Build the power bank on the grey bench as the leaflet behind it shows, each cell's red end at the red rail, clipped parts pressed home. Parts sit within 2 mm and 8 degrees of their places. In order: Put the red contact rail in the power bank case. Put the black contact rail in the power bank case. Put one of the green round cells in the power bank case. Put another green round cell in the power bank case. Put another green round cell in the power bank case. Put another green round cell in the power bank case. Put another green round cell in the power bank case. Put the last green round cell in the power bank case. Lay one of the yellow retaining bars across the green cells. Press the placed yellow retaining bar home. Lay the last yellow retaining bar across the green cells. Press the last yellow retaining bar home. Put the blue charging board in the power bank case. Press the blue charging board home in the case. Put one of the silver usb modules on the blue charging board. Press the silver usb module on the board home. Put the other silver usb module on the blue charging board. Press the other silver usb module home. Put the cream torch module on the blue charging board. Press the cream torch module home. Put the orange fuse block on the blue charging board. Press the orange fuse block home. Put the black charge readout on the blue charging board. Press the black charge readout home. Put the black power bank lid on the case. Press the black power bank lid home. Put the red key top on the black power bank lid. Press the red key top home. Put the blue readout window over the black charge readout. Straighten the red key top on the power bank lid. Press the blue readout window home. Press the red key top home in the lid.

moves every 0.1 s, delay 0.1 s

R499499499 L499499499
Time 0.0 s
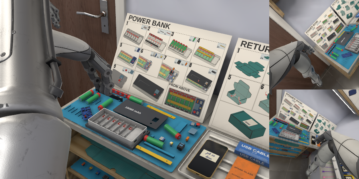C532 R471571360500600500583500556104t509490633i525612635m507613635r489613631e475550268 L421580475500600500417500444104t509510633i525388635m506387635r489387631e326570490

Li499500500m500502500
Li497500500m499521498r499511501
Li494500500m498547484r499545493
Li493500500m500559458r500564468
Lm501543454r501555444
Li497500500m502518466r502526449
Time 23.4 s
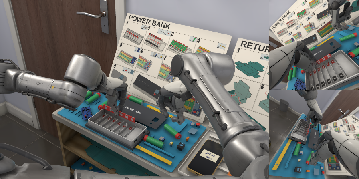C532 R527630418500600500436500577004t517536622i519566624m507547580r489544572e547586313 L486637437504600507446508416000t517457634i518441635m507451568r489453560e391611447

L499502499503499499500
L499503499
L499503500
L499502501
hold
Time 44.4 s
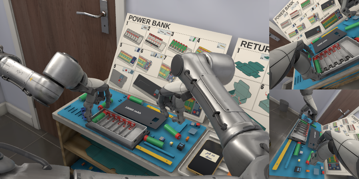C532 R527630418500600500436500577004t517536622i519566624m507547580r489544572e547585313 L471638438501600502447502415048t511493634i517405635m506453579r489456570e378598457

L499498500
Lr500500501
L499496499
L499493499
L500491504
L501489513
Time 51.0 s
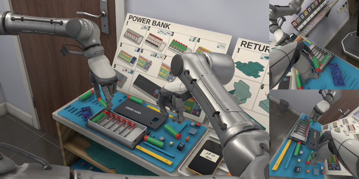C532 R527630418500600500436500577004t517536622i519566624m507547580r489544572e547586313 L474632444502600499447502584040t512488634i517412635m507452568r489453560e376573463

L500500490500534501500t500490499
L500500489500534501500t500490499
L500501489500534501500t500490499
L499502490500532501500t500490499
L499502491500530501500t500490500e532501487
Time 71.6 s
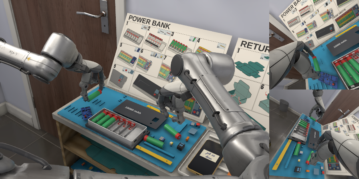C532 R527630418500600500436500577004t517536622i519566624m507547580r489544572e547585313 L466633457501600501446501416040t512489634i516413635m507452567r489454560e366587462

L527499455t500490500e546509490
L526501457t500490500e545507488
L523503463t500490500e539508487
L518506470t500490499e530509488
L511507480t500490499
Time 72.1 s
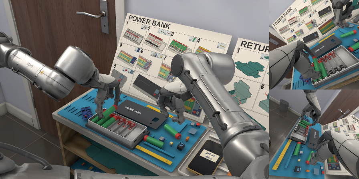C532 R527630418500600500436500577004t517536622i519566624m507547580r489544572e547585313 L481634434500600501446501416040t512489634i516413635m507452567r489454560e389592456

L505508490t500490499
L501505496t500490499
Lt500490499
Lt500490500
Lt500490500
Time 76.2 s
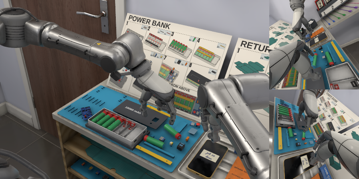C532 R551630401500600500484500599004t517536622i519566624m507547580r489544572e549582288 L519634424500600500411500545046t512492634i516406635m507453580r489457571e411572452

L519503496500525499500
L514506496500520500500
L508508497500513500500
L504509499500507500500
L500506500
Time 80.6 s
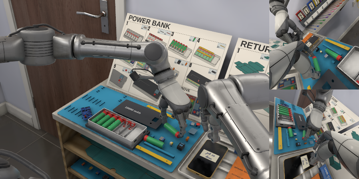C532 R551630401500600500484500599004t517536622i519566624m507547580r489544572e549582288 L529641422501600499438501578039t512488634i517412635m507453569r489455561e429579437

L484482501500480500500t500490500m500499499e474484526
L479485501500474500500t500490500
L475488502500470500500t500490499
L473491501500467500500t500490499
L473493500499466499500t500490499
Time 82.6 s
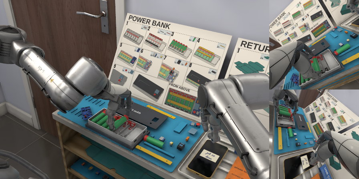C532 R551630401500600500484500599004t517536622i519566624m507547580r489544572e549582288 L489636425501600501446502416040t512488634i517412635m507451568r489453560e401586454

hold
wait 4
L499499500
hold
hold
L499500499500499500500
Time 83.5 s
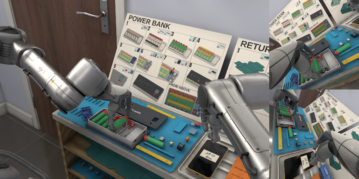C532 R551630401500600500484500599004t517536622i519566624m507547580r489544572e549582288 L489637425501600501446501416040t512488634i517412635m507451568r489453560e401586454

L499501499
L499502499
L499502499
L498502499
L498501500
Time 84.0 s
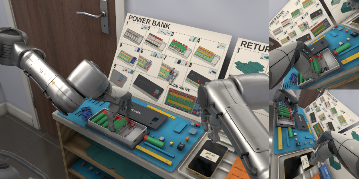C532 R551630401500600500484500599004t517536622i519566624m507547580r489544572e549582288 L489638425500600501447501415040t512488634i517412635m507451568r489453560e401587453

hold
hold
Rt500502501i499504501m500500501 L499500500
Rt502514503i498523506m499501516r500499507
Rt507542497i499557501m497533550r498507533
Rt511558485i507574487m496589547r495550557
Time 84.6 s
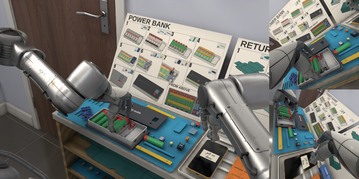C532 R551630400500600500484500599004t518543625i517580629m506546590r490543576e549582288 L489638425501600501447501415040t512488634i517412635m507451568r489453560e401587453

Rt510551480i508558480m499609515r490605532
Ri510533479m501582484r493604500
Rt503513489i506513488r499559481
Rt501504496i503502499m501508494
Rt499495500i494477519m499483511r500494504
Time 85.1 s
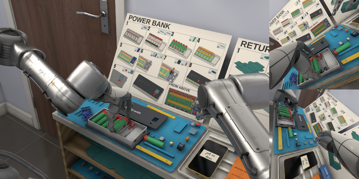C532 R551630401500600500484500599039t529601605i528653607m505659616r480650612e549582288 L489638425501600501447501415040t512488634i517412635m507451568r489453560e401587453

Rt497479498i490441532m499424516r503451518
Rt494459489i491412524m501394481r507406497
Rt494454484i497423508m503413451r508406458
Ri501457499r506445442
Rt499487487i501483497m501493477
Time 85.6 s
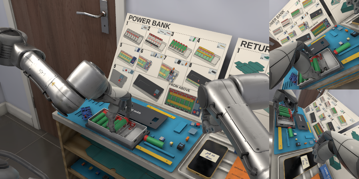C532 R551630400500600500484500599000t524563601i516575639m505554605r487558611e549582288 L489638425501600501447501415040t512488634i517412635m507451568r489453560e401588453

Rt500495495i500497499m500499494
Rt500496497i501494498m500500498
R495499501501498500500i501495499 Lt500495500i500505500
R489497502504494500500m500500499 Lt500499500i500500501
R481496503508489502500i500497499 Lt500501500i500499500
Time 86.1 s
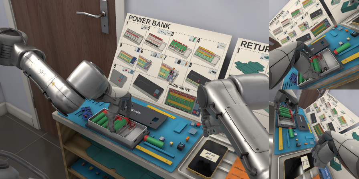C532 R550630401500600502481498598000t523548587i519553635m507547581r489544572e549582288 L489638425501600501447501415041t512489634i517412635m507451568r489453560e401587453

R474496505511484503500i500499500
R466497507514480505500 L499499500t500502500i500499499
R460497508517476508500 L499498500i500498500
R459500509517475510500 L499495500t499503500i500497500
R459503510516475511500 L499493500i500496500m500501504r500502504
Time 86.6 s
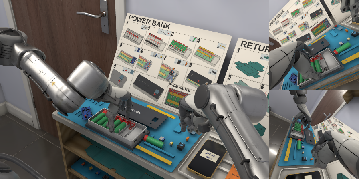C532 R533628405486596524450473582000t522547587i519552635m507547580r489544572e547588286 L489638425500600501447501415043t512490634i517410635m507451568r489453560e401587453

R464509509513478511500 L499493500500503499500m500502507r500501505
R472515507509482510500 L499495500500508500500m500502508r500501506
R481517505506488507500 L499497499500516500500m500500507r500501506e489490507
R490516502 L499497500500522500500m500499505
R496511501500498501500 L500495500500528500500m500499504r500502504
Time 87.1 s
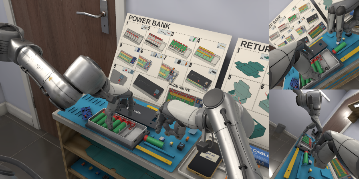C532 R518635409463587533434450556000t522547587i519552635m507547580r489544572e542604295 L489636425501600501433501425046t512492634i517406635m507453577r489455568e398584455

R498505500 L500494500500532500500m500500502
R498501500500500500500 L500494501499534500500r500501502e476483511
L500495501499535500500e478480510
R499498499 L500495500499535499500e482479508
L500494500499533499500
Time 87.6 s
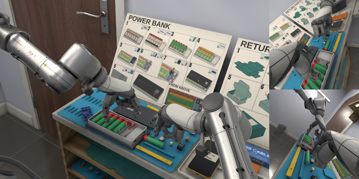C532 R517637409462587533434450556000t522547587i519552635m507547580r489544572e541606296 L490634425500600501403500477046t512492634i517406635m507453580r489457571e388576461

L500495501499529500500
L501495501499525500500
L501496500499519500500
L500497500499513500500
L499498500499507500500
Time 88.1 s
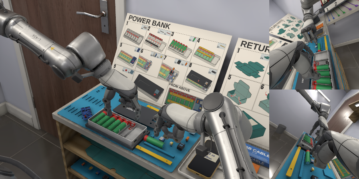C532 R517637409462587533434450556000t522547587i519552635m507547580r489544572e541606295 L491632425500600501403500522046t512492634i517406635m507453580r489457571e385564462

hold
hold
L498499500500500500500
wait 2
R499504500
R499507500
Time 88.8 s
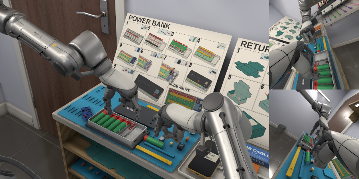C532 R517637409462587533434450556000t522547587i519552635m507547580r489544572e541606295 L491632425500600500404500526046t512492634i517406635m507453580r489457571e385562462

R499507500
R499505500
R499504500
R499503500
R499502499
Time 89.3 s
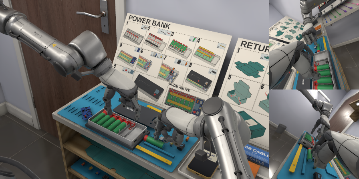C532 R517641410462587533434450556000t522547587i519552635m507547580r489544572e540608296 L491632425500600500404500526046t512492634i517406635m507453580r489457571e385562462

R500502499
Ri500499500
R501500499
R502500498
R504500497
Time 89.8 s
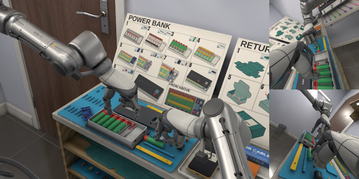C532 R518642409462587533434450556000t522547587i518553635m507547580r489544572e540609296 L491632425500600500404500526046t512492634i517406635m507453580r489457571e385562462

R505500496
R505500495
R505500495i500498499
R504500496
R503500497
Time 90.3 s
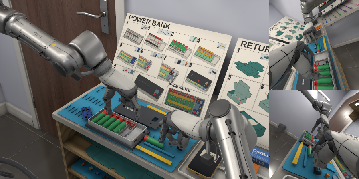C532 R521642407462587533434450556000t522547587i519551634m507547580r489544572e540608295 L491632425500600500404500526046t512492634i517406635m507453580r489457571e385562462

R502500498i500501500
hold
R499500499
R499497499i500501500
R499494499
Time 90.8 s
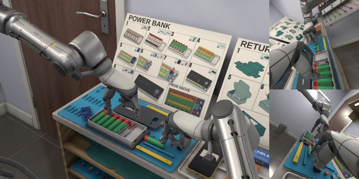C532 R522642407462587533434450556000t522547587i519550634m507547580r489544572e540608294 L491632425500600500404500526046t512492634i517406635m507453580r489457571e385562462

R499490500e503493502
R499487500t500501500i500501500
R499489500
hold
Ri500501500
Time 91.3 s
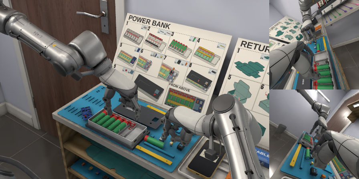C532 R522637407462587533434450556000t522547587i519548633m507547580r489544572e541605294 L491632425500600500404500526046t512492634i517406635m507453580r489457571e385562462

hold
R497499500 L498499500
R494495502 L492499504500503500500
R489490506 L486500509500506500500
R480490512 L484499510500506499500
R473493517 L486499508500505500500
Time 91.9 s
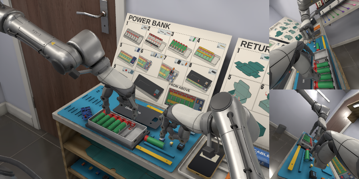C532 R520635408462587533434450556000t522547587i519548633m507547580r489544572e542605295 L488632427500600500405500531046t512492634i517406635m507453580r489457571e382561463

R473498518 L492499504
R477504515 L497499502
R485509508 L499500500500500500500
R492509503e498504505
R497506500
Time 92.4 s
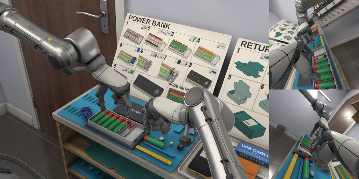C532 R508636416462587532434450556000t522547587i519548633m507547580r489544572e540607301 L484632430500600500406500535046t512492634i517406635m507453580r489457571e379559464

hold
hold
hold
R500502499
R500506499
R500506499
